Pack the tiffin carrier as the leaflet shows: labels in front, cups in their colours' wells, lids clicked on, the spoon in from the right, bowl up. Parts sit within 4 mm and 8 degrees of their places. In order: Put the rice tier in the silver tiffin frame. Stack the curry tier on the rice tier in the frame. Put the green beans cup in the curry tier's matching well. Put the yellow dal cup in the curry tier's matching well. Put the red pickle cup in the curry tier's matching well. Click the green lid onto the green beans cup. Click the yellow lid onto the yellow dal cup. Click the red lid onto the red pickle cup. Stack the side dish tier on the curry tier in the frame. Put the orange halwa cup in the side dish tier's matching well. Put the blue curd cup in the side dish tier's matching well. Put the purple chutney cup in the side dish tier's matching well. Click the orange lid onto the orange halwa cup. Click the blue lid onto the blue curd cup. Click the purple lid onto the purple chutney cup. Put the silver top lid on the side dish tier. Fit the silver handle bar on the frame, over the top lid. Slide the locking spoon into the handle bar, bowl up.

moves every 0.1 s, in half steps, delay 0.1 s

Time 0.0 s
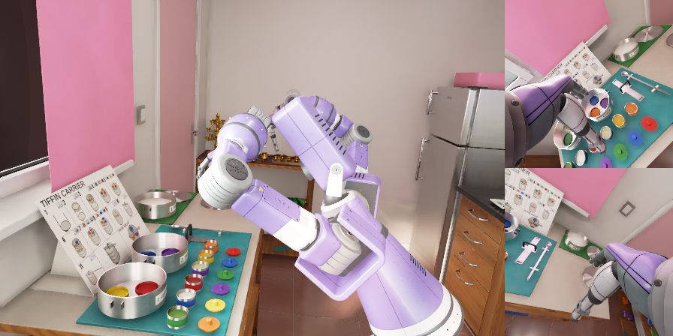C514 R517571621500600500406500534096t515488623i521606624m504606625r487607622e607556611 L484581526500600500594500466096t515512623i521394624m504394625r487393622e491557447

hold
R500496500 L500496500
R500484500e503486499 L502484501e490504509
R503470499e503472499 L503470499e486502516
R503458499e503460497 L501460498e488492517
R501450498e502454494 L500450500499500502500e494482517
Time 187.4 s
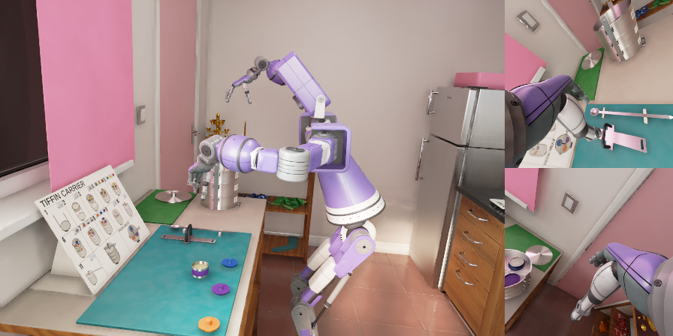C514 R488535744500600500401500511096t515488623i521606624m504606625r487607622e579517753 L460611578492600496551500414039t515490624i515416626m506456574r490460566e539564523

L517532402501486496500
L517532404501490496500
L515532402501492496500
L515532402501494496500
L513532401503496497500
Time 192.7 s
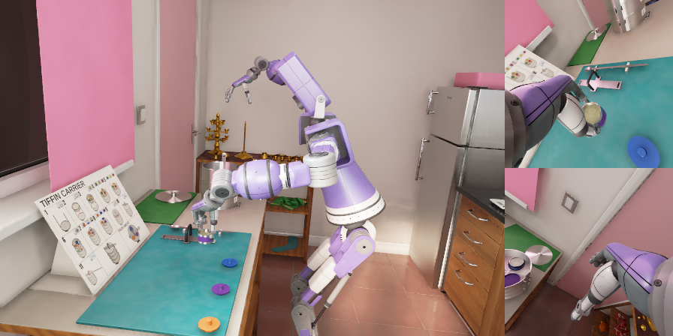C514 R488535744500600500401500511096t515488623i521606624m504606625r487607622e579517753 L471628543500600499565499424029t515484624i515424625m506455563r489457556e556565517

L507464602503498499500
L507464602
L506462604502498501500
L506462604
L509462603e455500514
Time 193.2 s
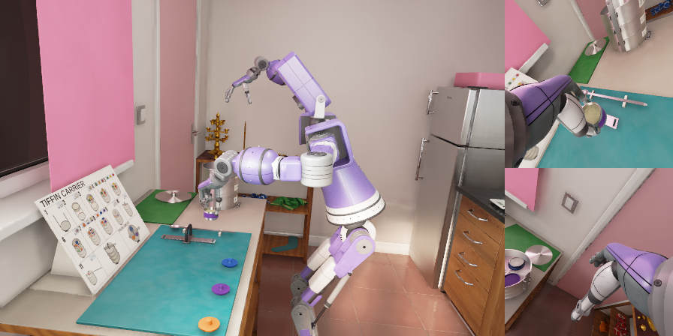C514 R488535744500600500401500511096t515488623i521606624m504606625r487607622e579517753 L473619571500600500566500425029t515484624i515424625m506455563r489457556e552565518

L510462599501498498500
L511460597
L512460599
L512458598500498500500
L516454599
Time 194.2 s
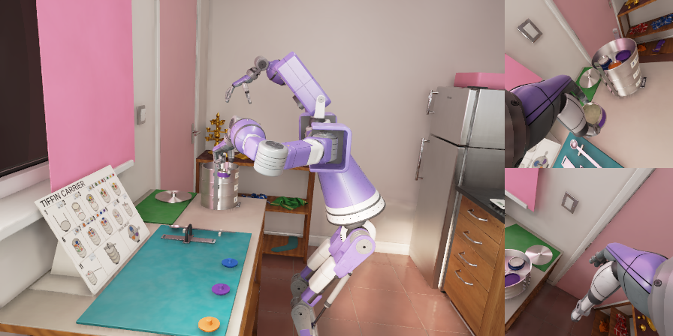C514 R488535744500600500401500511096t515488623i521606624m504606625r487607622e579517753 L480596625500600500568500427029t515484625i515424625m506455563r489457556e519562537

L514468600e438470586
L511476603
L505484606
L498494608500498500500
L495502606
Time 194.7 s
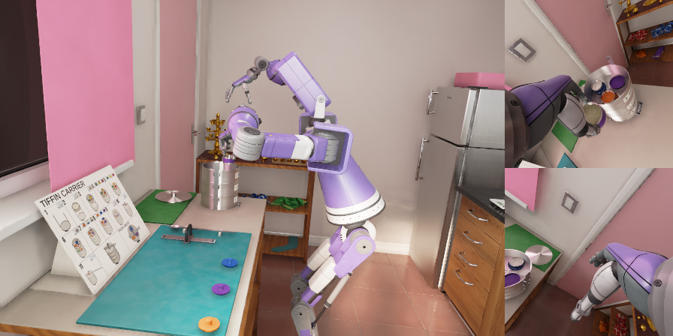C514 R488535744500600500401500511096t515488623i521606624m504606625r487607622e579517753 L483588654500600500568500427029t515484624i515424625m506455563r489457556e501556562

L490510607e474494605
L487518604e483498598
L485530603e489506598
L483544596501498503500
L486564569
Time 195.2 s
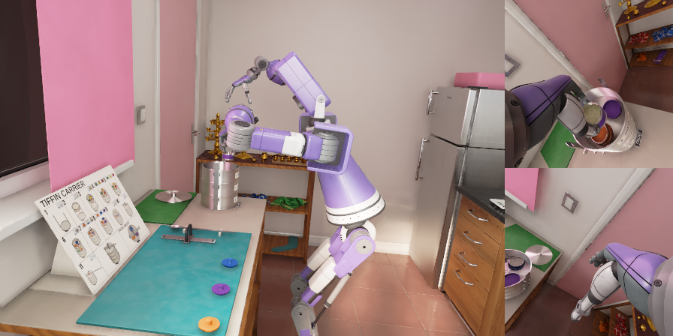C514 R488535744500600500401500511096t515488623i521606624m504606625r487607622e579517753 L480592682501600499569499428029t515484625i515424625m506455563r489457556e495555590

L490580541t501477495
L494574517
L499554502
L499530497
hold
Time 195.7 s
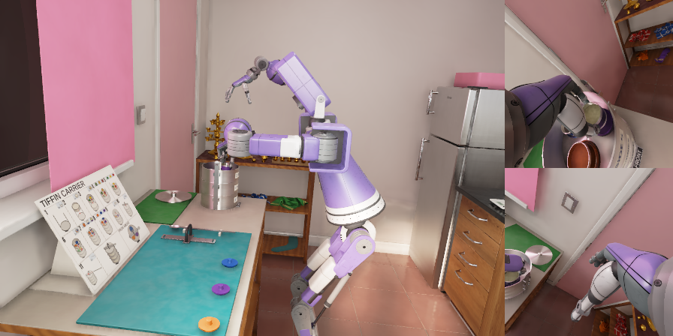C514 R488535744500600500401500511096t515488623i521606624m504606625r487607622e579517753 L478609693500600500570500428029t515484624i515424625m506455563r489457556e495565600

L501502498
hold
hold
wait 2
L500502500
L500506500
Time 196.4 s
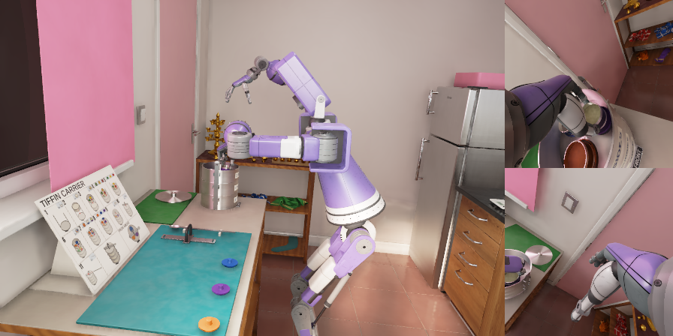C514 R488535744500600500401500511096t515488623i521606624m504606625r487607622e579517753 L478611693500600500570500428029t515484624i515424625m506455563r489457556e495566599

L500510500
L502510501
L502508501e499496502
L502508501
L500510500
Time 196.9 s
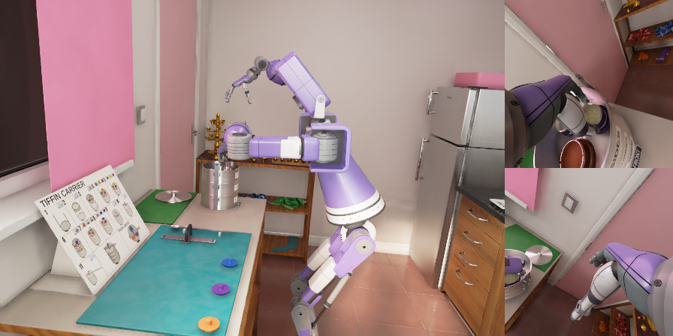C514 R488536744500600500401500511096t515488623i521606624m504606625r487607622e579517753 L478613693500600500570500428029t515484624i515424625m506455563r489457556e495566599

L500512500
L500510500
L500500500
hold
hold
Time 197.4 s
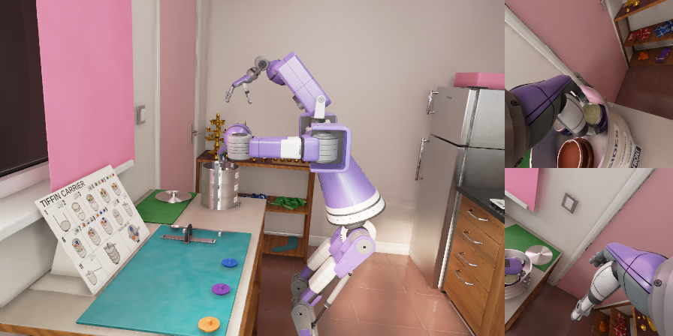C514 R488535744500600500401500511096t515488623i521606624m504606625r487607622e579517753 L478614693500600500570500428029t515484624i515424625m506455563r489457556e495567599

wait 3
Lt501483497i502517497
Lt500494499i501506499
Lt500501500i500499500
Lt500501500i500499500
Lt500502500i500498500
Lt500502500i500498500
Lt500505500i500495500m500500502r500501502
Li500495500m500501506r500501505
Lt500503500m500502507r501503506
Lm500501507r501502506
